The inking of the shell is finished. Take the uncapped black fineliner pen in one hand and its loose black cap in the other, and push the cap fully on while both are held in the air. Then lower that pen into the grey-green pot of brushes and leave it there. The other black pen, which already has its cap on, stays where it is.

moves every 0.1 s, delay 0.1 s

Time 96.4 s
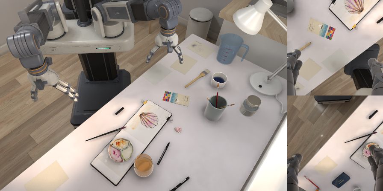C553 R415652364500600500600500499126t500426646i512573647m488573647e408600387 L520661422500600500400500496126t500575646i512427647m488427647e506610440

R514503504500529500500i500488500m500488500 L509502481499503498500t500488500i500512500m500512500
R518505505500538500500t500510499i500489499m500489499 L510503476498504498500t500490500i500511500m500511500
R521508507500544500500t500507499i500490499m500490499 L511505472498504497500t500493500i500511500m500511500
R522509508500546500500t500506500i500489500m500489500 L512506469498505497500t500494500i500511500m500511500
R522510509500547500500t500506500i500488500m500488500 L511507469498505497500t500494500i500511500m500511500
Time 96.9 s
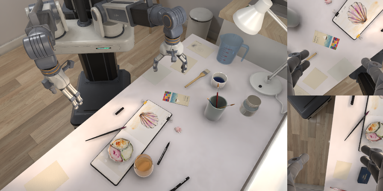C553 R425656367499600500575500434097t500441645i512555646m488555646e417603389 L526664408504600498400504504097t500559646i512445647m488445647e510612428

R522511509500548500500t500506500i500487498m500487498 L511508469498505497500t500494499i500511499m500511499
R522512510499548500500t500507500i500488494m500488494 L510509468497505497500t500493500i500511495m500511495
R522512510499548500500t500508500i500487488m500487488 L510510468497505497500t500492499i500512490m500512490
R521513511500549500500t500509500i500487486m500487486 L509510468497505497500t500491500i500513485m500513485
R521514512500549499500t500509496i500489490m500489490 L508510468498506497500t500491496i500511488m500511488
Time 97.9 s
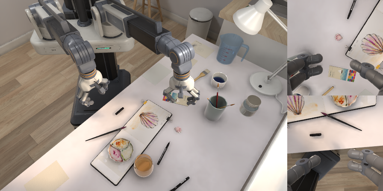C553 R448672378500600500423500436045t500467632i512529630m488529630e434616398 L536677373512599489403514522045t500533633i512471631m488471631e516621402

R519521515500548500500t500494505i500499500m500499500 L504516468497506497500t500505504i500501500m500501500
R518523516500548500500t500499499 L503518467497506497500t500501499
R517525516500548500500 L502519468497505497500t500499496
R516526515500545500500t500504495 L502520471498505497500t500496496
R514526515500539500500 L501520474498505497500
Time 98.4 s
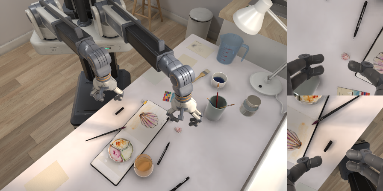C553 R459687386500600501404500527040t500469630i512527630m488527630e444630406 L538689354516597484407521532040t500530630i512473630m488473630e517632385

R510524512500531500500t500502499 L500518479498504498500
R507521509499524500500 L500516485498503498500t500499500
R504515506499515500500t500501500 L500511491
R502510504500508500500 L499507496
R501504502
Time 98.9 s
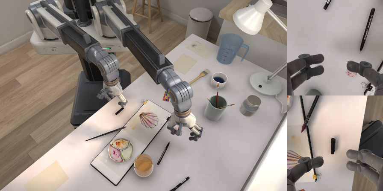C553 R463698390500600500422500562039t500471629i512527630m488527630e448639410 L538697346518597481410524535038t500529630i512473630m488473630e516640379

hold
R499499501 L499498501
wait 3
R499498501 L499497501
R499497502 L499496501
hold
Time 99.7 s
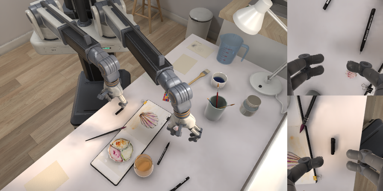C553 R463698390500600500422500562039t500471629i512527630m488527630e448639410 L538697346518596481410524535038t500529630i512473630m488473630e516640380

R499498501
hold
hold
R500509498500501500500t500505500i500495500m500495500
R502520495
R502527495 L499498501
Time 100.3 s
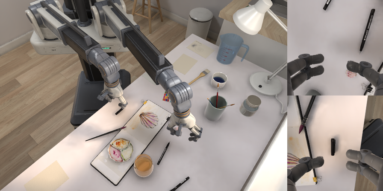C553 R463701390500600500422499563035t500473629i512525630m488525630e448641410 L538697346518596481410524535038t500529630i512473630m488473630e516640380

R501529497t500503500i500497500m500497500
R500529499499500499500
R499526501t500499500
R499518501t500503498i500495499m500495499
R499512501t500500499i500499500m500499500
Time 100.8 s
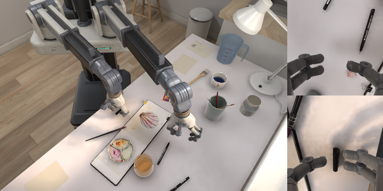C553 R464717388500600500422500563028t500476629i512521630m488521630e448654408 L538697346518596481410524535038t500529630i512473630m488473630e516640380

R499508501t500505498i500496499m500496499
R499506501t500500502i500502501m500502501
Rt500500502
R500501501
Rt500498501
Ri500503502m500503502
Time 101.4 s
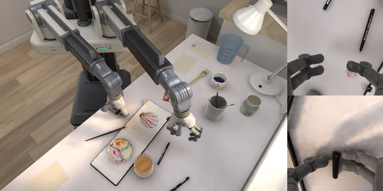C553 R464720388500600500422501563022t500480628i512519629m488519630e448657408 L538697346518596481410524535038t500529630i512473630m488473630e516640380

Rt500502501i500498501m500498501
Rt500504501i500496501m500496501
R499500501
Rt500504501i500496501m500496501
Ri500496501m500496501
Rt500503500i500496500m500495500
Rt500503500i500495500m500495500
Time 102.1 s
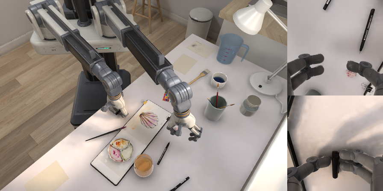C553 R464719388500600500422500563013t500484629i512515630m488515630e448657408 L538697346518596481410524535038t500529630i512473630m488473630e516640380

Rt500503500i500495500m500495500
Rt500499500i500499500m500499500
Rt500501499i500499499m500499499
Rt500502498
R500500500t500503498i500498499m500498499
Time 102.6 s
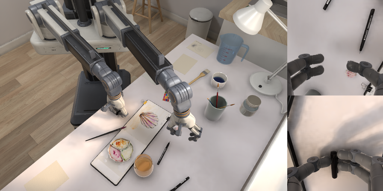C553 R464720389500600500422500563010t500485629i512512630m488512630e448657408 L538697346518596481410524535038t500529630i512473630m488473630e516640380

R499495501t500503499
R499489501 L498498500
R499481501 L497498499500501500500
R499474501i500497499m500497499 L495498498
R499463500t500503499m500496499 L493498497500501500500
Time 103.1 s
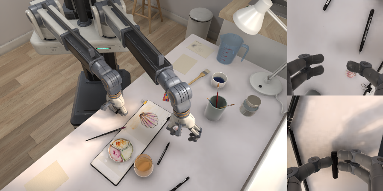C553 R464714389500600500422500563007t500487628i512511630m488511630e448651409 L537697345518596481410524536038t500529630i512473630m488473630e515639379

R500454500500500499500i500496499 L491497496501501499500
R500448500501498498500t500504498i500496498m500496498 L490497496501502499500
R500444498502495497500t500505498i500495498m500495497 L488497496500502500500
R502443495503490494500 L486497496500502500500
R503444493503486490500t500506498i500494497m500494497 L484497495501502500500
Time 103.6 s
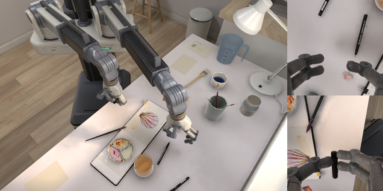C553 R464688388504600501419503559006t500488628i512511630m488510630e446628406 L532696343518597481411524539038t500529630i512473630m488473630e510639377

R502446487503480485500 L483497494501503500500
R501451480502474481500i500493496m500493496 L482497494500503499500
R498463472498470477500 L482498494500503499500
R494476467495469474500t500507497i500492495m500492495 L483498495501503500500
R489488465492472475500 L485498496501502500500
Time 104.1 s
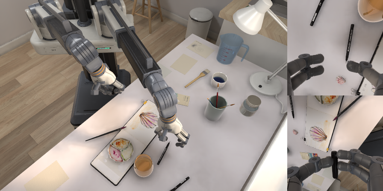C553 R465664377534594511407532518005t500488628i512511631m488510631e431613389 L523696339518597482413524544038t500529630i512473630m488473630e503639373

R486495466489476477500 L487498496500502500500
R486498472489481481500t500508496i500491494m500490494 L490498498500502500500
R487499479491487486500 L493498499
R490500486494492491500 L494498499
R493499492496495495500t500509496i500490494m500489494 L495499499
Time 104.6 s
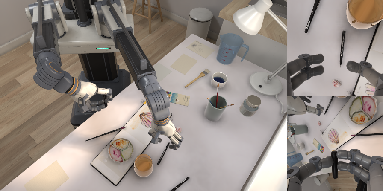C553 R460662362558580513422559479005t500488628i512511631m488510631e416618377 L518696338517597482415524546038t500529630i512473630m488473630e499638372

L497499500500501499500
R499499500499500499500t500510495i500489493m500489493
L500498501500500500500
Ri500488493m500488492
L500500501t500496500i500504500m500504500
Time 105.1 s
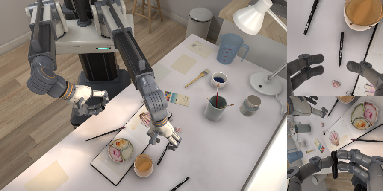C553 R458662360561578513426562474005t500489628i512511631m488510631e413620375 L517696337518597482415524547038t500529630i512473630m488473630e498638372

Rt500511494i500487492m500487491 L500509501500500501500t500495500i500505500m500505500
L501520500500500502500
L501528500500500502500t500497500i500505500m500505500
Rt500512493i500486490m500486490 L500531500t500498500
L500529501t500498500
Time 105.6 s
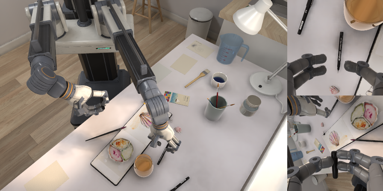C553 R458662360561578513426562474004t500489628i512510631m488510631e413619375 L517706337515597482414522547028t500524630i512479630m488479630e500648371

L499525501t500497499
Rt500513493i500485490m500485489 L499518501t500499499i500501500m500501500
L499513501t500495497i500505498m500505498
Rt500514493i500484489m500484489 L500508501t500499500i500501500m500501500
L500505500t500496499i500503499m500503499
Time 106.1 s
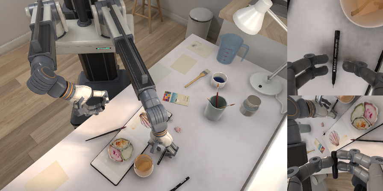C553 R458662360561578513426562474004t500489628i512510631m488510631e413619375 L517717337515597482414522547022t500521629i512481630m488481630e500656371

Rt500515492i500483488m500483488 L500502501t500501501i500498501m500498501
L499500501t500501501
Lt500502502
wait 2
L499501501
L499502501t500502501
Lt500503502
hold
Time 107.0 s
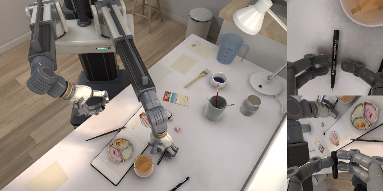C553 R458662360561578513426562474004t500489628i512510631m488510631e413620375 L517719337515597482414522547020t500519629i512481630m488481630e500658371

hold
L499503501499500500500t500496501i500505500m500505500
hold
L500503500t500496500
Rt500514493i500483487m500482487 Lt500496500i500505500m500505500
Li500505500m500505500
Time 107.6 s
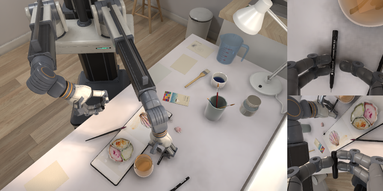C553 R458662360561578513426562474004t500489628i512510631m488510631e413620375 L517719337514597482414521547012t500515629i512486630m488486630e500658371

L501503500
Lt500496500i500505500m500499500
Li500505500
Lt500496500i500500501
L501502501500500499500t500501500i500500499m500501500
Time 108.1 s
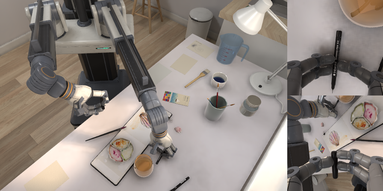C553 R458662360561578513426562474004t500489628i512510631m488510631e413620375 L517719337514597482414521547005t500512629i512491631m488487630e500658371

Lt500494496i500506496m500507497
Lt500488492i500512492m500512494
Lt500483488i500516490m500515491
Lm500513492
L501501501t500482488i500517490
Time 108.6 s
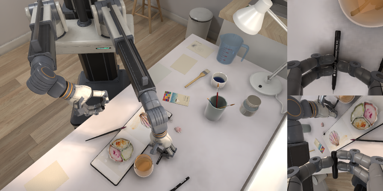C553 R458662360561578513426562474004t500489628i512510631m488510631e413620375 L517719337514597482414521547003t500511628i512491630m488491629e500658371

L500496501500500500500m500513493
R499499501 L500489501t500482487
R499499502 L500479501500500500500
R499500502t500514494i500482486m500482486 L499471502
R501502501501500500500 L499461504501503501500
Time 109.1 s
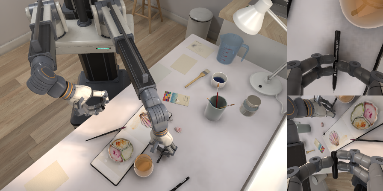C553 R458662360561578513426562474004t500489628i512510631m488510631e413620376 L517712337514597482414521547003t500511630i512491631m488491630e500652372

R504504501502500500500 L498452509502507503500
R509506503503499500500 L495448520502516507500
R513508505503498500500 L491451531501525510500
R516508506502498500500 L486459541499532513500
R517508508502497500500 L481468548497537514500
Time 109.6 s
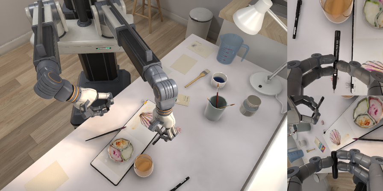C553 R463666361561577517427563475004t500489628i512510631m488510631e416623374 L514689347498598482430511570003t500511630i512491631m488491630e505634379

R518508510502497500500 L476477552492540514500
R518507511502497500500 L472484553488541514500
R517507512501497500500 L469488553484540513500
R517507514501497500500 L468492552480538513500
R516507516501496500500 L467496552476537511500
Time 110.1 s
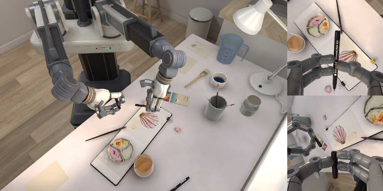C553 R474671367559577524428564473004t500489628i512510631m488510631e427628376 L497679377456587477498524597003t500511630i512491631m488491630e511630412

R516507517502496500500t500513495m500482485 L465498551473536510500t500482485i500517489m500512493
R516508519502496500500 L464499549470534508500
R515509521501497500500 L465500547469532507500
R514509522501497500500 L467501543469528506500
R513509522501496500500 L471501537471523504500
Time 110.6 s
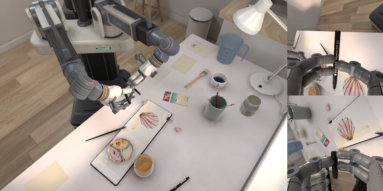C553 R482676378557576530430565470004t500489628i512510631m488510631e436633381 L478678403429564470541572556003t500511630i512491631m488491630e507642440

R512509520501496500500 L479501527478516503500
R509508518501497500500 L486500517486511502500
R506507514 L493499508493506501500
R504505509500499499500 L497499503
R501502504 L499499501500500500500
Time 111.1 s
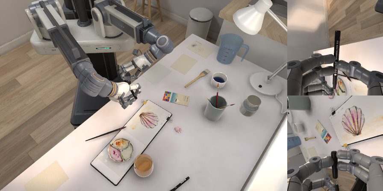C553 R487681386556576534432565467004t500489628i512510631m488510631e441637387 L472678411421553469546584529003t500511630i512491631m488491630e504647449

hold
Lt500481484m500511494
hold
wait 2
L499500500
hold
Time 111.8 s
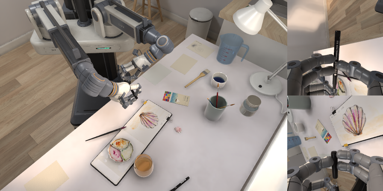C553 R487681386556575534432565467004t500489628i512510631m488510631e440638387 L472678411421554469546584529003t500511630i512491631m488491630e504647449

hold
hold
R498498502500499500500
R497498502500498500500
R496498503499498500500t500513496i500482485
R496498504
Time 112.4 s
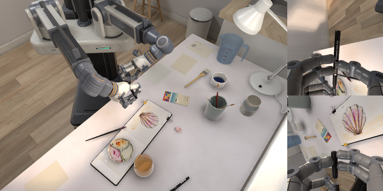C553 R487681386556576535432565466004t500489628i512510631m488510631e440637387 L472679411421554469546584529003t500511630i512491631m488491630e504647449

hold
hold
hold
R498499503
R496499506
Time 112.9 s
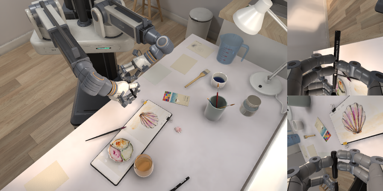C553 R486681388555576534433565465005t500488629i512510631m488510631e439637388 L472679411421554469546584529003t500511630i512491631m488491630e504647449

R495499508
R495499508
R495499507
R496498506 Lt500481483m500511495
R496498506
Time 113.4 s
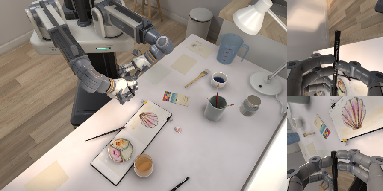C553 R484681391555576534433565465005t500488629i512510631m488510631e437637392 L472679411421554469546584529003t500511630i512491631m488491630e504647449

R496498507
R496498507
R497498506
R498499503
hold
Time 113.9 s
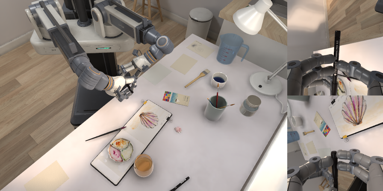C553 R482681394555576534433565465005t500488629i512510631m488510631e436637394 L472679411422554469546584529003t500511630i512491631m488491630e504647449

hold
Ri500482484m500481484
R499499502
R497498505
R495498508
R495498508
R495499508
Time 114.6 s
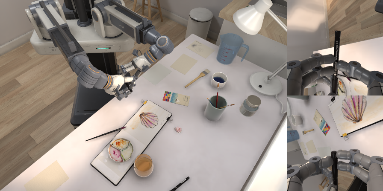C553 R481681396555576534433565465005t500488629i512510631m488510631e434637397 L472679411422554469546584529003t500511630i512491631m488491630e504647449

R496499507
R496498507
R496498507
hold
R497499506
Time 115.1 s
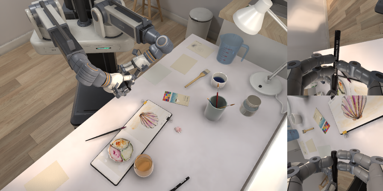C553 R480681398556576534432565465004t500488629i512510631m488510631e433637398 L471679412421554469546584529003t500511630i512491631m488491630e503647449

hold
hold
hold
R501499500 Lt500489492i500509495m500505498
R503499497 Lt500501500i500501500m500501500
R502499497 Lt500502500i500499500m500499500
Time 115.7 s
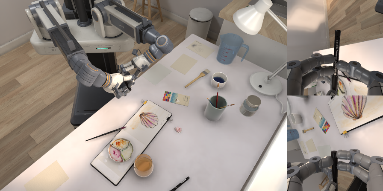C553 R480681397555576535432565465004t500488629i512510631m488510631e434637397 L472679411422554469546584530003t500511630i512491631m488491630e503647449

Lt500503500i500497500m500497500
R500499499 Lt500504500i500495500m500495500
R500499498 Lt500507500i500492500m500492500
R502500492501502500500 L500499499t500505500m500494500
R505501485502503501500 L500499498
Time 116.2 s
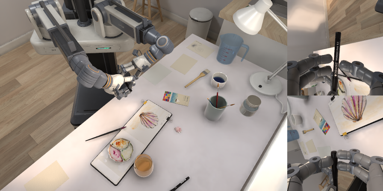C553 R481681395556576534432565466005t500488629i512510631m488510631e435638396 L472679411422554469546584529016t500518630i512485631m488485630e504647448

R507502481503504502500 L500500497t500500499
R507502480503504502500 L500500498
R505501485502503501500 L500499498t500499500
R503500491501502500500
hold
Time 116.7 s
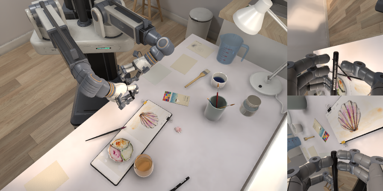C553 R484683386556575535429565473005t500488629i512510631m488510631e438639387 L472679409421554469546584529018t500518629i512483631m488483630e504647447

R500499500t500513496m500481483 L500499501
hold
hold
hold
Lt500495500i500505500m500505500
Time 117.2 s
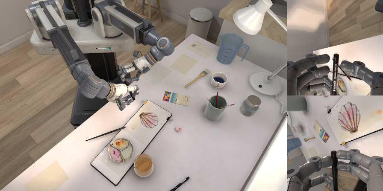C553 R485683386556575534429565473005t500488629i512510630m488510631e438639387 L472679409421554469546584529018t500518630i512483631m488483630e504647447

hold
Li500505500m500505500
Lt500496500i500506500m500505500
Li500506500m500505500
Lt500496500i500506500m500505500
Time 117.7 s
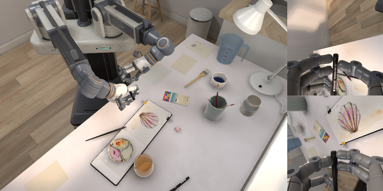C553 R485683386556575534429565473005t500488629i512510630m488510631e438639387 L472679409422554469546584529005t500512630i512490631m488490631e504647447

Lt500499498i500502498m500501499
Lt500491493i500507494m500507495
Lt500485488i500513491m500512492
Lt500482486i500515490m500515490
Lt500483488m500514491
Lt500482487i500515491m500515491
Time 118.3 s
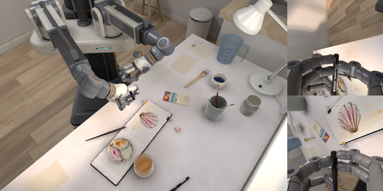C553 R485683386556575534429565473005t500488629i512510630m488510631e438639387 L472679409421554469546584529002t500511629i512492630m488491630e504647447

hold
hold
R499499500
hold
R500499499
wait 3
R499499501t500507498i500490492m500490492
Rt500501500i500499500m500499500
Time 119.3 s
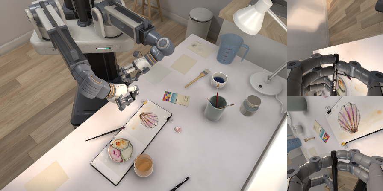C553 R485683386556575534429565473005t500488629i512510631m488510631e438639386 L472679409421554469546584529002t500511629i512492630m488492630e504647447

R499498501t500498500i500501500m500501500
Rt500497500i500503500m500503500
Rt500496500i500504499m500504499
R499498500t500492500i500509499m500510499
R496494499t500489501i500511500m500511500
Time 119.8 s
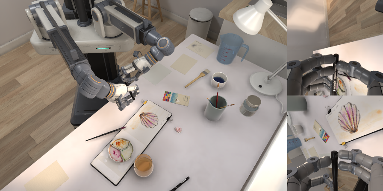C553 R484683386556575534429565473012t500484630i512513631m488513631e438639387 L472679409421554469546584530002t500511629i512492630m488492630e504647447

R493489497t500492500 L500498500
R489482493t500496500 L504497499500497501500
R487476488 L510496497501494502500
R488469483 L519493494503489504500
R491467481 L529489490505484506500
